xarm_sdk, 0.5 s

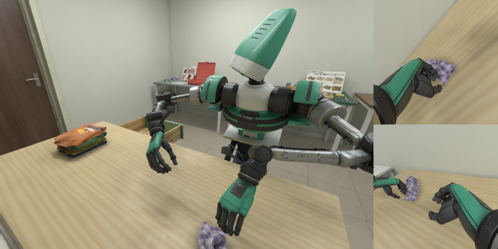R 531 -163 909, -2 68 -73, 99 9 5, 31, tips 15 24 125, 21 69 125, 4 70 125, -13 70 122, -27 72 110. L 573 75 827, 2 0 -100, -97 25 -2, 18, tips 15 -31 124, 21 -64 126, 4 -63 125, -13 -64 121, -27 -66 110. Base. Camera 940 172 1286, -78 -50 -38, -54 84 -1
right.set_servo_cartesian([531.1, -163.3, 908.7, 175.8, -43.0, 98.0])
right.set_gripper_position(277)
right.move_thumb(14.9, 23.6, 124.5)
right.move_index(20.9, 69.4, 125.3)
right.move_middle(3.9, 70.2, 125.1)
right.move_ring(-12.6, 70.5, 121.8)
right.move_little(-27.3, 72.5, 109.6)
left.set_servo_cartesian([572.6, 74.7, 826.9, -179.0, 0.0, -104.7])
left.set_gripper_position(158)
left.move_thumb(15.1, -30.5, 124.4)
left.move_index(20.8, -63.5, 125.9)
left.move_middle(3.9, -63.2, 125.1)
left.move_ring(-12.5, -64.3, 121.2)
left.move_little(-27.5, -66.4, 109.6)
base.move(0.0, 0.0, 0.0)

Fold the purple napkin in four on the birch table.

right.set_servo_cartesian([531.3, -163.5, 908.6, 175.8, -43.0, 98.0])
right.move_thumb(14.8, 23.8, 124.5)
right.move_index(21.0, 70.2, 125.4)
right.move_middle(3.9, 70.1, 125.2)
right.move_ring(-12.6, 70.4, 121.8)
right.move_little(-27.2, 72.7, 109.6)
left.set_servo_cartesian([573.0, 73.8, 818.1, -179.1, -0.1, -93.6])
left.set_gripper_position(171)
left.move_thumb(15.2, -30.2, 124.4)
left.move_index(21.3, -63.3, 125.5)
left.move_middle(3.9, -64.2, 125.1)
left.move_ring(-12.5, -64.2, 121.3)
left.move_little(-27.6, -67.0, 109.6)
base.move(-0.1, 0.2, 0.0)
